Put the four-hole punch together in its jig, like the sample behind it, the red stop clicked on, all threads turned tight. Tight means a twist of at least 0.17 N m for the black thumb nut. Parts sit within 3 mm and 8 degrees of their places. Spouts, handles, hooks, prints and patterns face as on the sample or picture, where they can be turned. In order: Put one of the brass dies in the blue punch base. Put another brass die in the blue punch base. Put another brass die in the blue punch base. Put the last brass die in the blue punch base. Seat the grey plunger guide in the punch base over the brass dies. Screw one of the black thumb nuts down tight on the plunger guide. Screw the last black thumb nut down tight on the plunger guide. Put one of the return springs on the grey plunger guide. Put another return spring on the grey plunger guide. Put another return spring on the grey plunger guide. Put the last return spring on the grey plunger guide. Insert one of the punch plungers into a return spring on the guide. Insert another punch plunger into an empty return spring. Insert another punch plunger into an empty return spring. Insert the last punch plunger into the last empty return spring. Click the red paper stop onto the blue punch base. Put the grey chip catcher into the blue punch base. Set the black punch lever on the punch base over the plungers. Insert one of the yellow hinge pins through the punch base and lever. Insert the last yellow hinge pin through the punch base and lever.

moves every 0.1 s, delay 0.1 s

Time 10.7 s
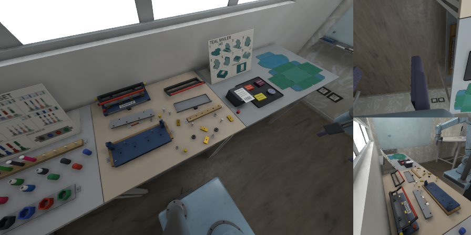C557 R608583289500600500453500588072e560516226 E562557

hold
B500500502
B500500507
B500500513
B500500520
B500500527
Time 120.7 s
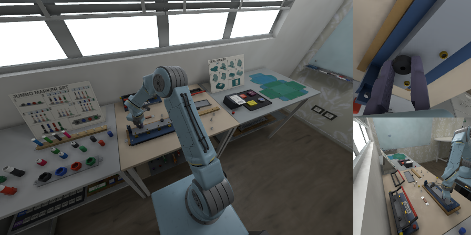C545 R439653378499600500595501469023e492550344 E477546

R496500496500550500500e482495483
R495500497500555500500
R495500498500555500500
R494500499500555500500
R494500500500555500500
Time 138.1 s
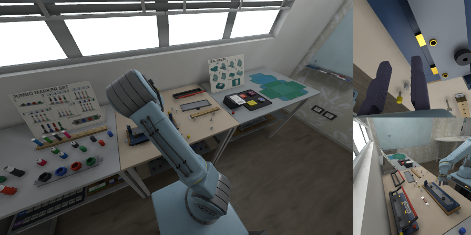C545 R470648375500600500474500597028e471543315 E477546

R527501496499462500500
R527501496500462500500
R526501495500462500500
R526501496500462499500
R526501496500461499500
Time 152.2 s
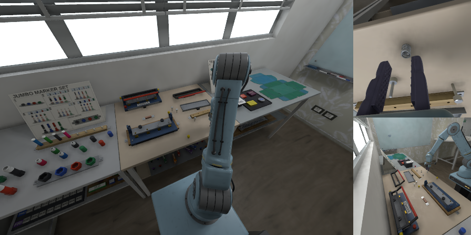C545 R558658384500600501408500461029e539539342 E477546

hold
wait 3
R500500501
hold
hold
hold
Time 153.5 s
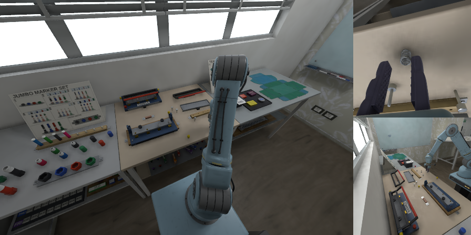C545 R558662385500600500408500461029e540542345 E477546

R501506500500500500483
R500503500
hold
R500500500
R500498500500500500496
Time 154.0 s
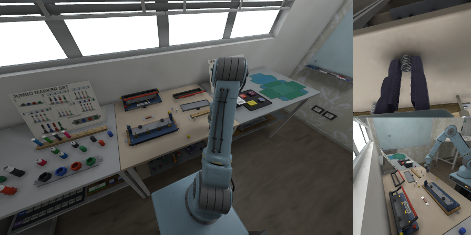C545 R558664385500600500408500461014e541543346 E477546

R500490500
R499479500500500500496
R495469500e487483481
R488465499e482480478
R471470498
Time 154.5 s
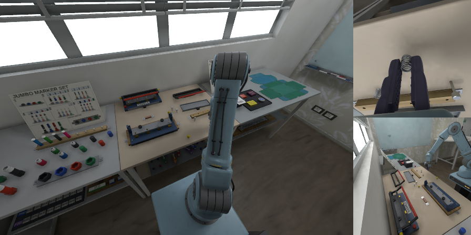C545 R556652384500600500408500461014e536536339 E477546

R456479497
R445489495
R440496495
R439498495
R439498495501500500500
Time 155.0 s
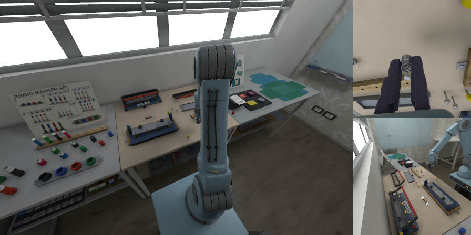C545 R530646382500600500408500461014e523532332 E477546

R439498495
R438499494
R439499495
R439498495
R439498495
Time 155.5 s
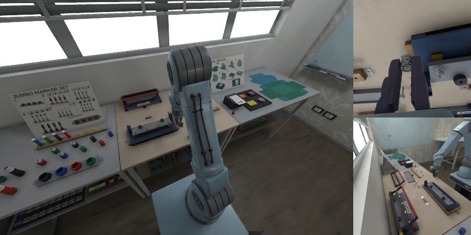C545 R496645379501600500408501461014e506532327 E477546

R439498495
R440499495
R440499495
R442498495
R448500495
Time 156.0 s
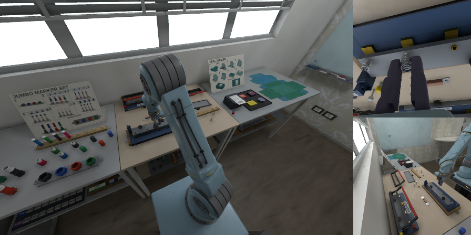C545 R462644376501600500408501461014e489536323 E477546

R460508496
R474516498
R487518499e486511503
R497514500
R501507500
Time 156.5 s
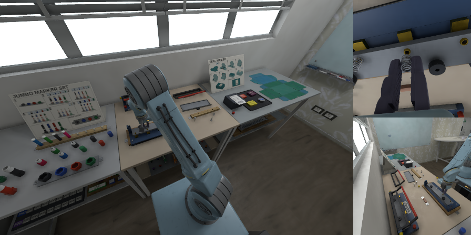C545 R446650374501600500408501461014e477543324 E477546

hold
hold
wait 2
R500502501
R500504501
R500505501
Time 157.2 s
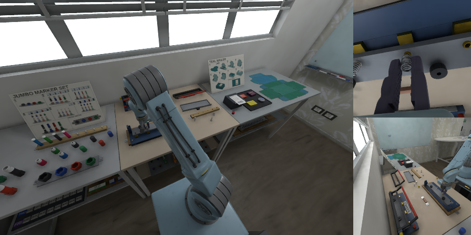C545 R447651374501600500408501461014e477543324 E477546

R500505500
hold
R500502500
hold
hold
R500500500499499500510
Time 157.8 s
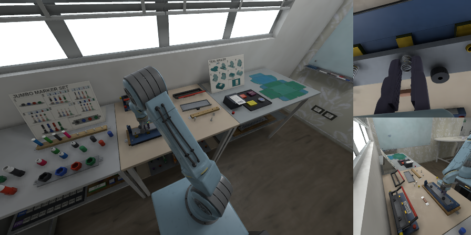C545 R447653374501600500408501461014e476544325 E477546

R500500500499499500508
R500500500500500500500
hold
R500499500
R500491500
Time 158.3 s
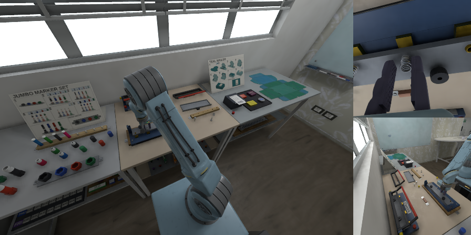C545 R446653374501600500408500460022e476544325 E477546

R502483501500500500507
R517482507
R535487513
R549493518
R555499520
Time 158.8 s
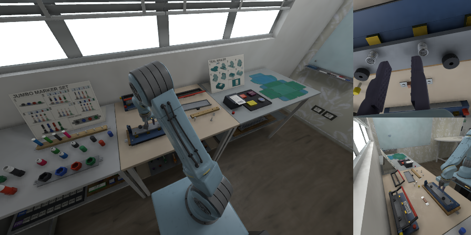C545 R454646377500600500408500460029e483540325 E477546

R557502521
R557502521
R557501521
R557501521
R558501521
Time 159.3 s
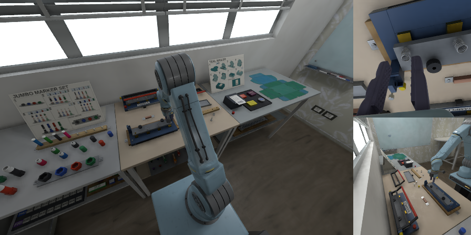C545 R485646389500600500408500460029e498538333 E477546

R558501521
R557501521
R557502521
R557502521e526509516
R557501521
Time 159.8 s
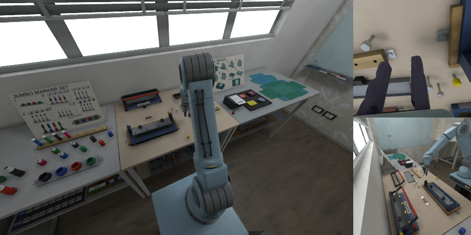C545 R517647401500600500408500460029e515540342 E477546

R557501521
R557501521
R556502521
R556502520
R552503519
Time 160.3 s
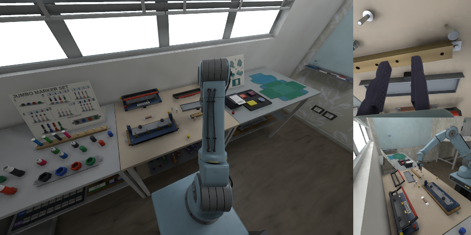C545 R548648413500600500408500460029e531547351 E477546

R544506516
R530515511
R518522506
R507520503
R502514501
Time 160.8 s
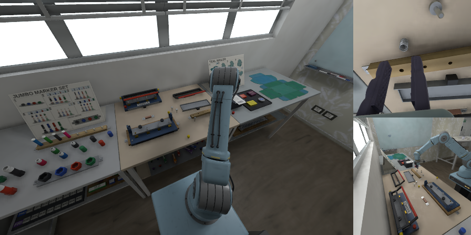C545 R569655420500600500408500460029e544558359 E477546

R500507500
hold
hold
hold
R500505500
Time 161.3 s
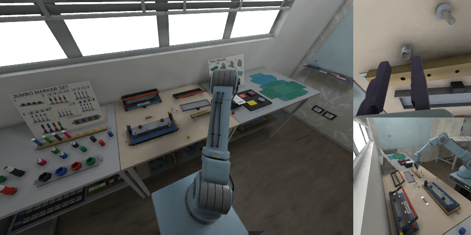C545 R569658420500600500408500460029e545559359 E477546

R500510500
R501512500
R501510500
R501508500
R500506500500500500482
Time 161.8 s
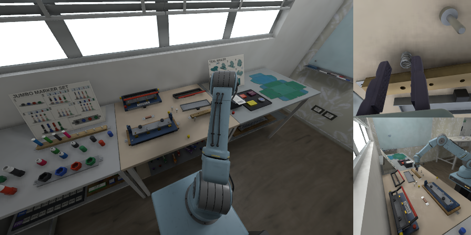C545 R570663420500600500408500460029e545562361 E477546

R500504500
hold
R500500500
R500497500
R500488500
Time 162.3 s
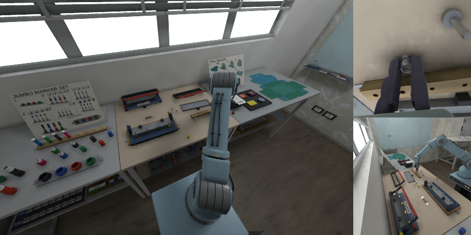C545 R570664420500600500408500460014e545562362 E477546

R499477500500500500496
R493467498
R485463495
R468471488
R452482482
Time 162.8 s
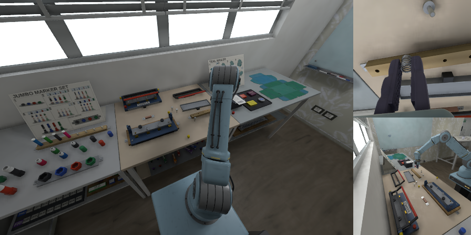C545 R565649419500600500408500460014e542554356 E477546

R443492479e464478482
R440497477
R439499477
R439498477500500500500
R440498478
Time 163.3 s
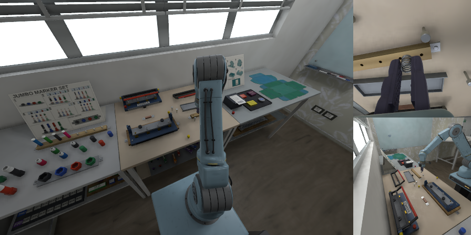C545 R533646406500600500408500460014e524542346 E477546

R439498477
R438499477
R439499478
R439499477
R439498477
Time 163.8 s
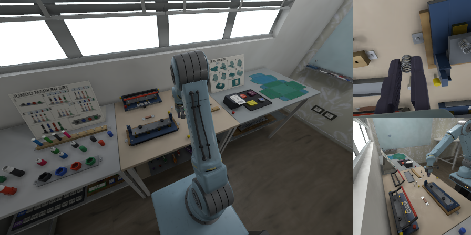C545 R499645393501600500408501460014e507537336 E477546

R439498477
R439499477
R440499478
R439499477
R439498477
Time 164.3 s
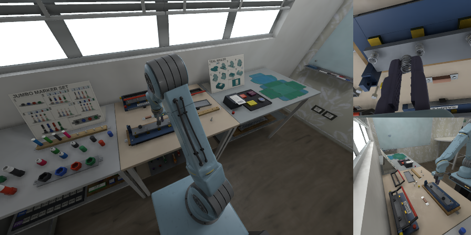C545 R466644381501600500408501460014e491537327 E477546

R439498478e469507483
R442499479
R446501479
R457508484
R471515489
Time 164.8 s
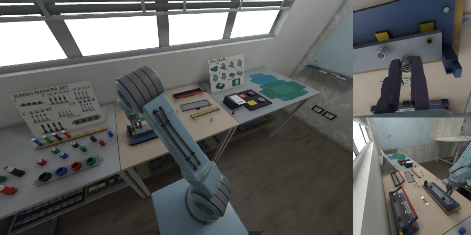C545 R433645368501600500408501460014e472543319 E477546

R485518495
R496514499501500501500
R500508500
hold
hold
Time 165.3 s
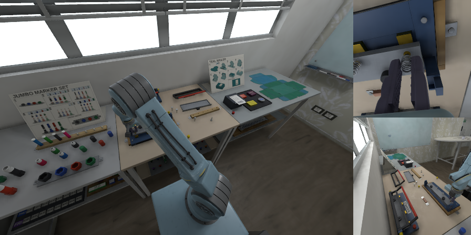C545 R429651366500600501408500460014e469547319 E477546

R500502501499500500500
R500504501
R500506501
R501506500
hold
R500501500
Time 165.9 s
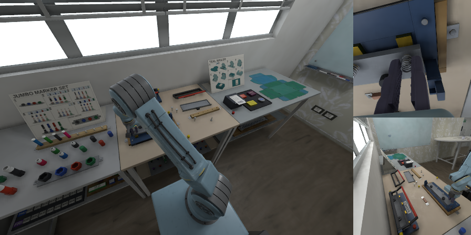C545 R429653367500600500408500460014e468548320 E477546

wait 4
R500500499
hold
hold
hold
R500500500500500500510
R500500500500500500508
hold
hold
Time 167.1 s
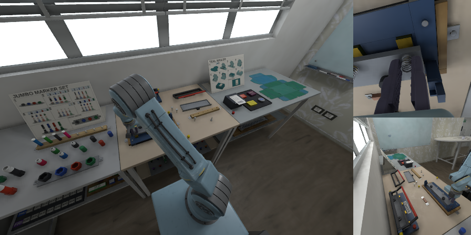C545 R429653366500600500408500460014e468548320 E477546

hold
hold
R500496500
R499487500
R506482506500500500508
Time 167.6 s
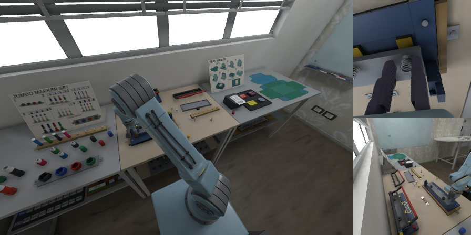C545 R429652366500600500408500460022e469547319 E477546

R519484517
R532489529
R540495536
R543499538
R545500539
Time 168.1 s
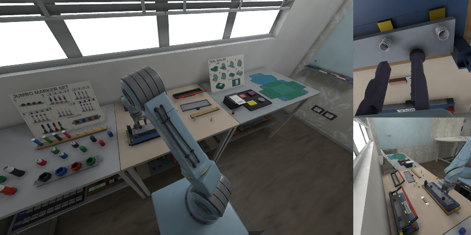C545 R441646378500600500408500460030e477544325 E477546

R544500539
R544500539
R544500539
R544500539
R544500539
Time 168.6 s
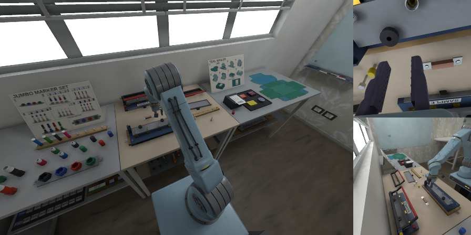C545 R466645400500600500408500460030e489546338 E477546

R545500539
R542500538e518514522
R539501535
R531506528
R523513520
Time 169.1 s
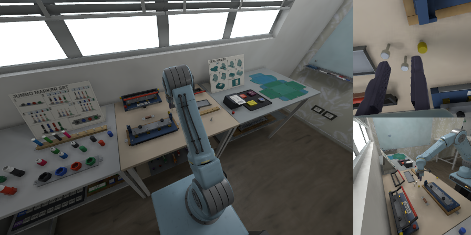C545 R489646421500600499408500460030e500553351 E477546

R513517511
R504515504
R500510501
hold
hold
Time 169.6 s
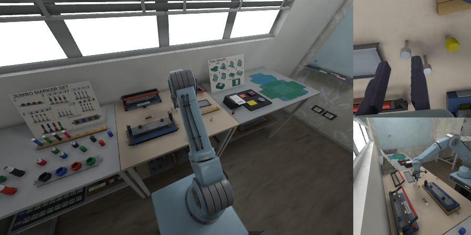C545 R495653427500600500408500460030e503559358 E477546

R500500499
hold
R500503500
R500509500
R500512500
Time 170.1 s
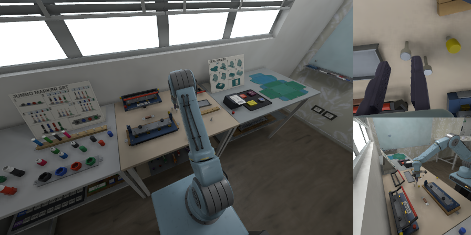C545 R495653427500600500408500460030e503560358 E477546

R501511500
R501507500500500500482
R501504501
R500501501
hold
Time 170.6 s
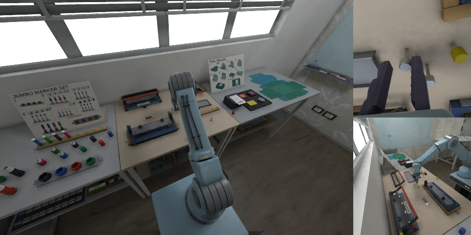C545 R496658427500600500408500460022e503562359 E477546

hold
hold
R500494500500500500496
R500485500
R499474497
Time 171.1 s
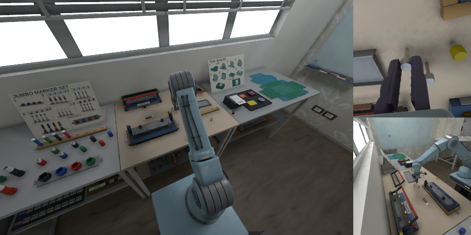C545 R496655427500600500408500460014e503561358 E477546

R498466493
R494464483
R488468470
R483475458
R481481450500500499500
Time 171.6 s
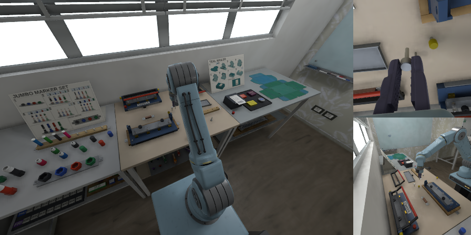C545 R492639417500600500408500460014e503549349 E477546

R481486448
R482490451500500500500
R485499461
R490512474
R494518486
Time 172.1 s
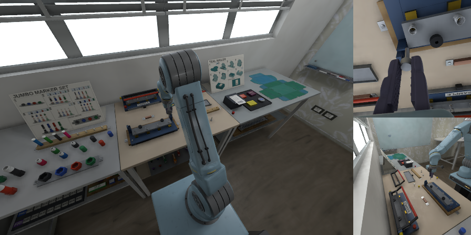C545 R483635392500600501408500460014e500535330 E477546

R498516495
R500510499
R500505500
hold
hold
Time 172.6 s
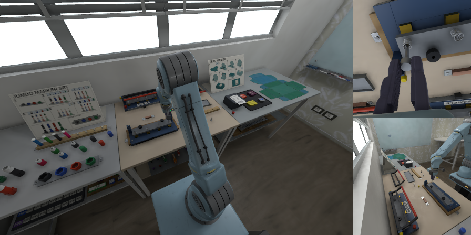C545 R482641389500600500408500460014e498536330 E477546

hold
R500501501499500501500
R500503501
R501506501499500501500
R500507500
R500507500
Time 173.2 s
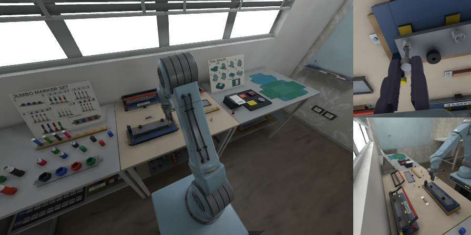C545 R482643390499600499408498460014e499537332 E477546

R500507499
R500508500
R500509500
R500508500
R500507500
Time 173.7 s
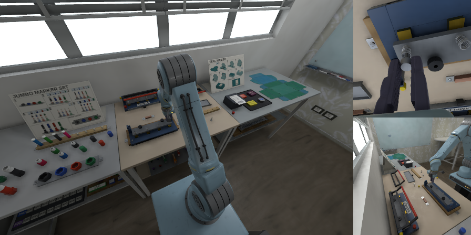C545 R482647389499600499408498460014e498539334 E477546

R500507500
R500505500
R500502500
R500501500
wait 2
R500501500500500500510
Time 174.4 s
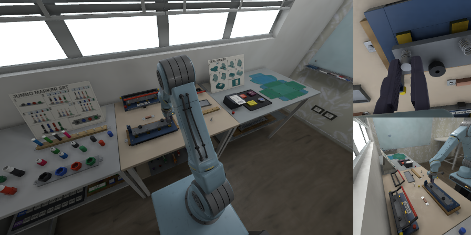C545 R482650389499600499408498460014e497540336 E477546

R500501500500500500508
hold
hold
R500494500
R499485500
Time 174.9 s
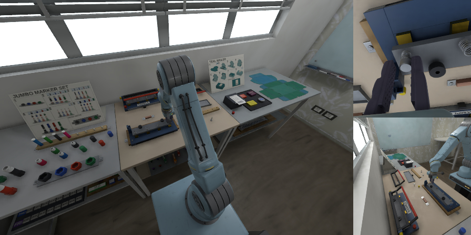C545 R482650389499600499408498460023e497540336 E477546

R500481510500500500507
R502484529
R505493547500500499500
R506501558
R506506561
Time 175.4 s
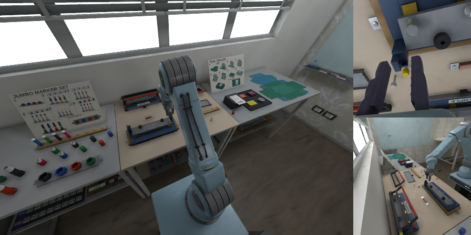C545 R483643401499600499408499460030e498542339 E477546

R506508560501500500500
R505510552
R503515539
R502518524501500500500
R500517510
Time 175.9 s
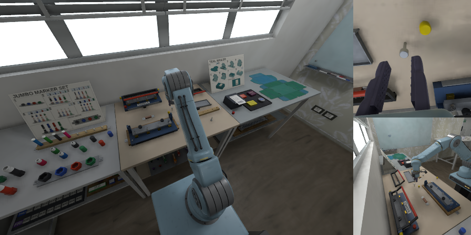C545 R485648430500600499408500460030e499562358 E477546

R500511502
R500505500
hold
hold
R500506500
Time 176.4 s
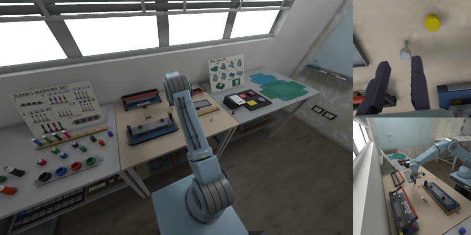C545 R486653433500600500408500460030e499566361 E477546

R501512500
R501513500
R501510500500500500483
R500506500
hold
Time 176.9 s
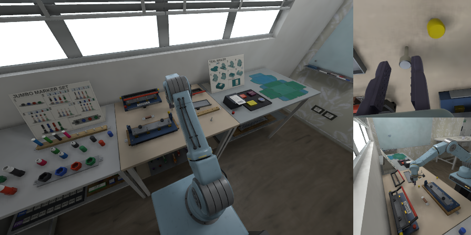C545 R486658433500600500408500460030e499569362 E477546

hold
R500498500500500500496
R500490500
R500480500e497491494
R498471495
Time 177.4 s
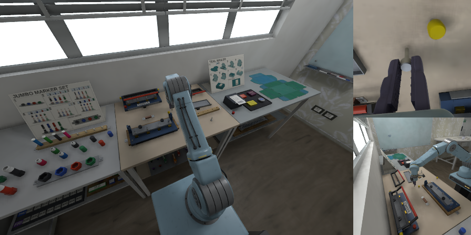C545 R486657433500600500408500460014e499568362 E477546

R495467488
R489469475
R484477462
R480485453
R478490449
